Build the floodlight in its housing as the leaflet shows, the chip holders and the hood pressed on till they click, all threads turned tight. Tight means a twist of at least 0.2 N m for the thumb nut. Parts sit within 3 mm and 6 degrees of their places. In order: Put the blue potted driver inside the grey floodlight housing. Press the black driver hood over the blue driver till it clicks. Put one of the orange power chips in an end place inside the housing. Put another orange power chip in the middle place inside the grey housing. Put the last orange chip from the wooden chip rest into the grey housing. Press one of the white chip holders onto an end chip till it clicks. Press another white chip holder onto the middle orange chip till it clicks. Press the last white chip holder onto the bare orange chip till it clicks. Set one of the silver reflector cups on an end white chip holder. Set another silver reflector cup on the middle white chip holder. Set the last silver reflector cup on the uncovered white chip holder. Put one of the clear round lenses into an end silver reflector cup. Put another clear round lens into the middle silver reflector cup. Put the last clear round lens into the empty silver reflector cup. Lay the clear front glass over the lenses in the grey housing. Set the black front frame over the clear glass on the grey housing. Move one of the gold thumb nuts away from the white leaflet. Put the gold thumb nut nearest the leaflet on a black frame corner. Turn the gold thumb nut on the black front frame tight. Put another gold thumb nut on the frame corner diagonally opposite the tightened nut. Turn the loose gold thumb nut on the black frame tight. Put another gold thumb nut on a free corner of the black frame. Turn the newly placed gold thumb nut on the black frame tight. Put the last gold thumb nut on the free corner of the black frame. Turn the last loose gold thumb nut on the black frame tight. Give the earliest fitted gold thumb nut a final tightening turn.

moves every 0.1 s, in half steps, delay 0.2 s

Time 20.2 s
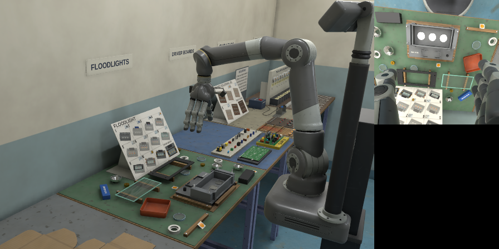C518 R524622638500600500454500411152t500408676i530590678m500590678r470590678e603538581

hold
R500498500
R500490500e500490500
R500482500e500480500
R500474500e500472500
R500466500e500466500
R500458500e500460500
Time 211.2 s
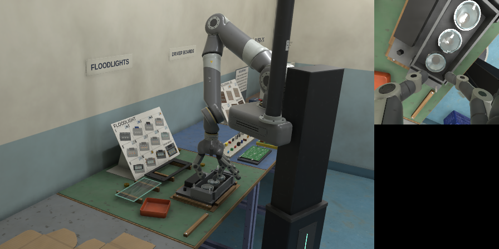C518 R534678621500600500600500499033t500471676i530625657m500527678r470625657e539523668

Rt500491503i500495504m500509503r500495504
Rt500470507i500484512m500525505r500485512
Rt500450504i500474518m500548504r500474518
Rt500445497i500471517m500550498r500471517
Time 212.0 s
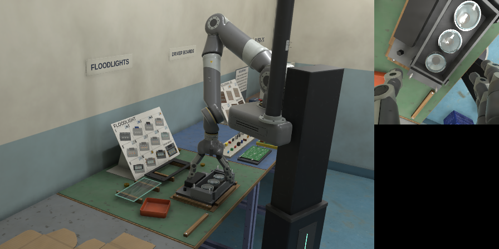C518 R534679621501600500600499499145t500414678i530593677m500582680r470593677e539523668

R498500501500498500500t500502499i500495500m500497499r500495500
R487502501500488500500t500512500i500487501m500488500r500488500
R477502502500476500500i500488500
R462504504500460500500t500511500i500488500m500489500r500490500
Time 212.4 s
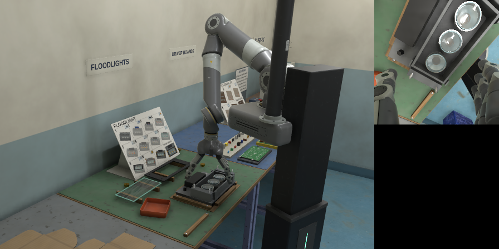C518 R533679621501600500600500501152t500409676i530588678m500587678r470588679e539523668

R449506508500448500500t500508499i500490499m500491499r500490499
R436508509500438500500t500507500i500496500m500496500r500497500e448478429
R429508508500434500500t500506500i500496500m500496500r500497500e445478417
R433506508500438500500t500496500m500499500e448482414
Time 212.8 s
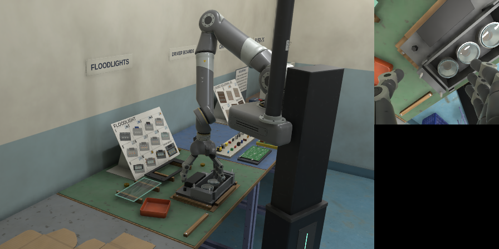C518 R524680622500600500594500534126t500423676i530573678m500573678r470573678e532519659

R442506506500444500500t500499501i500495500m500496500r500496500e452486412
R448506506500450500500t500502500i500499500m500499500e454490407
R460504505500464500500i500498500m500498500r500499500e466494423
R475502502500476500500t500503499i500501500m500501500r500499500e475498439
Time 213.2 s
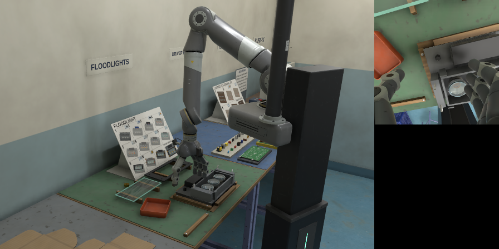C518 R510682623501600500570500572124t500423677i530570678m500570678r470572678e520515641

R485502505500482500500t500502500i500499500m500499500r500499500e472500423
R482500504500482500500t500506500i500497500m500497500r500496500e470502408
R480500500502482499500t500500499i500501500m500501500r500500499e477504418
R481502502503484501500r500501500e485508441
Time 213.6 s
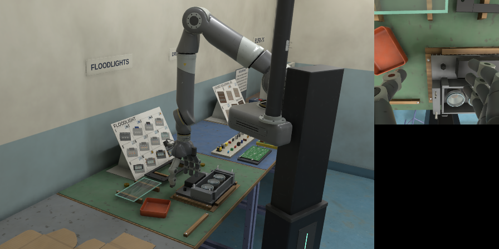C518 R504682624501600499555500584119t500427676i530569678m500570678r470570678e513515624

R485502505500484500500e488508459
R482500504500482500500t500499500r500501500e491506471
R473502503500476500500
R451506504500454500500
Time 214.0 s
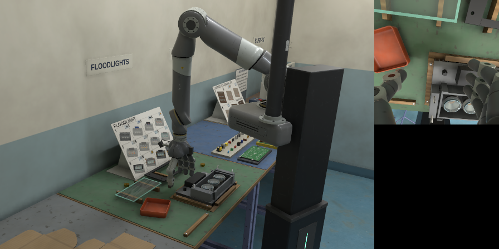C518 R500682625501600500543500590120t500427676i530570678m500570678r470571678e509516610

R430508510500434500500
R422508511500426500500
R420508512500426500500
R420508512501426502500
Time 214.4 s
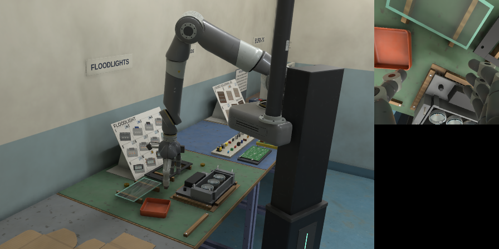C518 R488684626501600500505500600120t500427676i530570678m500570678r470570678e507520602

R422508511501426502500
R421506509500426500500
R425506509500430500500
R436504509499440503500
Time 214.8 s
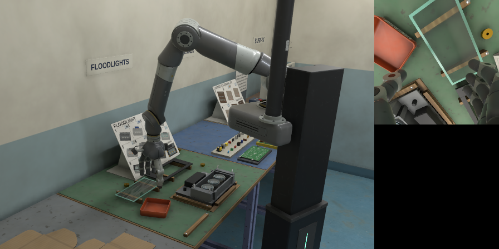C518 R470686628501600500450500586120t500427676i530570678m500570678r470570678e503527600

R450502507499450503500
R465502505500464500500
R479500503500478500500
R490500502501490502500
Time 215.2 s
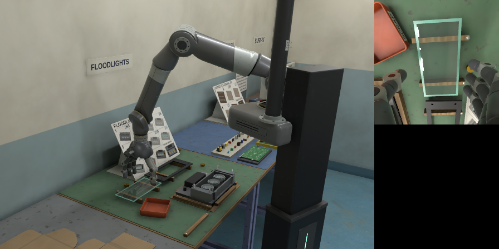C518 R457687630501600500418501557120t500427676i530570678m500570678r470570678e501532604

R498500501
hold
hold
R502516499
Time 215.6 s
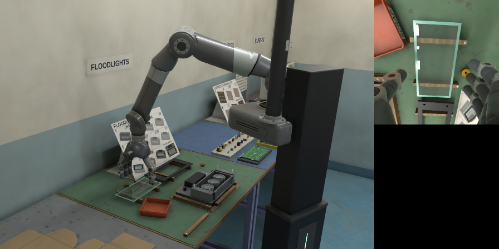C518 R455687630501600500414500551120t500427676i530570678m500570678r470570678e501534604

R503532501498500501500
R503540501
R502540499
R502536499
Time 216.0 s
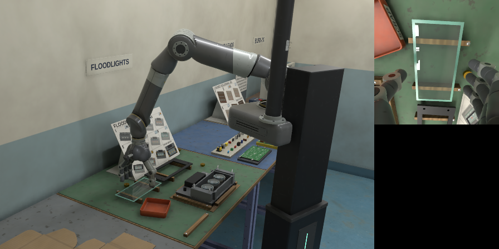C518 R455691630500600500414500551120t500427676i530570678m500570678r470571678e500536605

R502530499
R500520500
R500514500
hold
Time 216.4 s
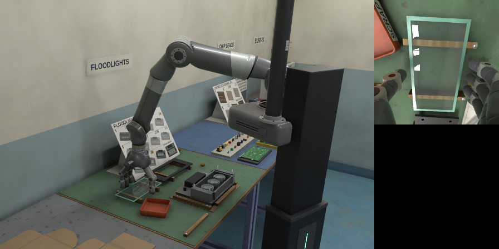C518 R456699630501600500414501551120t500427676i530570678m500570678r470570678e498543607

hold
Rt500505500i500496500m500496500r500496500
Rt500506500i500495500m500495500r500495500
Rt500505500r500495500
Ri500495500m500495500r500495500
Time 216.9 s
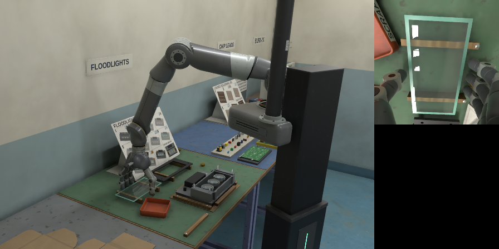C518 R456700630500600500414500551119t500428676i530570678m500570678r470570678e498544607

Ri500495500m500495500r500495500
Rt500502500i500495500m500495500r500495500
Rt500503500i500495500m500495500r500495500
Rt500504500i500495500m500495500r500495500
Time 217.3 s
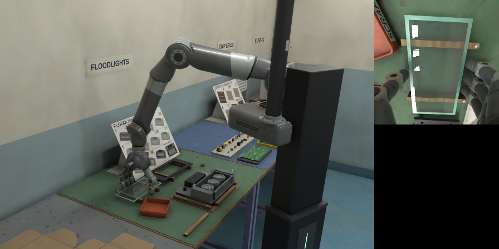C518 R456700630500600500414500551108t500432676i530564678m500564678r470564678e498544607

Rt500504500i500495500m500495500r500499500
Rt500502500i500499500m500499500r500499500
Rt500509500i500497500m500497500r500496500
Rt500515500i500494500m500494500r500492500
Rt500517500i500492500m500492500
Rt500518500i500490500m500490500r500489500
Ri500489500m500489500
hold
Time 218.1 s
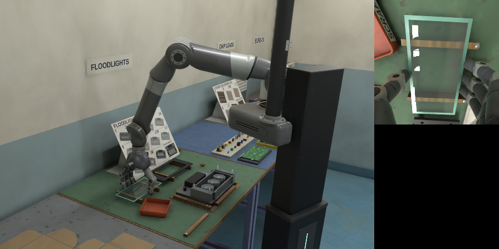C518 R456700630500600500414501551101t500435675i530559678m500559678r470559678e498544607

Ri500490500m500490500
hold
R500496500
R500490500
R500482500
R503478501
R507474501500512500500
R516470502500528500500
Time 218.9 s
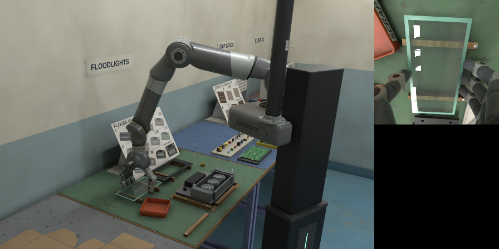C518 R456698630500600500414500551101t500435675i530559678m500559678r470559678e498543607

R531466501500542500500
R550464504500556500500
R563464505500568500500
R572464505499576498500
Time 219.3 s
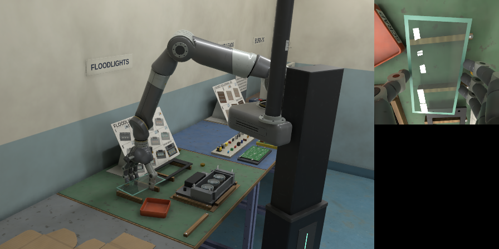C518 R460692630500600500425500566101t500435676i530559678m500559678r470559678e500536605

R577468505499580498500
R577470505500580500500
R579474506501580497500e518464492
R579476506499580498500e517468494
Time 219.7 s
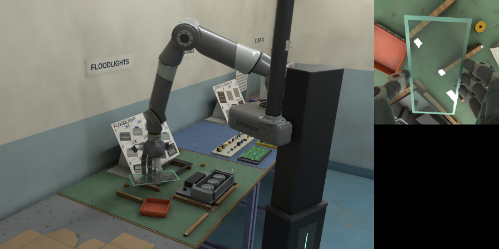C518 R475685631500600500473500596101t500435676i530559678m500559678r470559678e504525604

R579478506500578500500e518468507
R582480507499578498500e520468520
R581484505499580498500e520472530
R581488505500578500500e521474543
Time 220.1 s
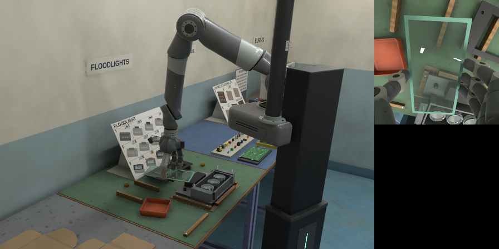C518 R492679633499600500534500594101t500435676i530558678m500559678r470559678e509516605

R577490505499572498500
R572492505499568498500e505494498
R574496504500570500500e495504480
R578498502502576499500e494510487
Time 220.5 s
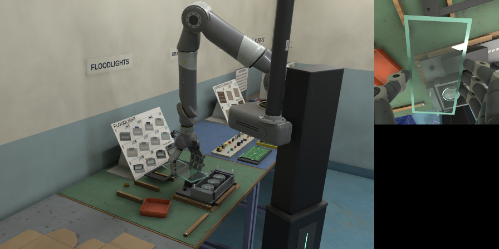C518 R510676634500600500581500559101t500435676i530558678m500559678r470559678e513511613

R581502505501578497500
R584508506499578498500
R575512506500572500500
R559512504500562500500
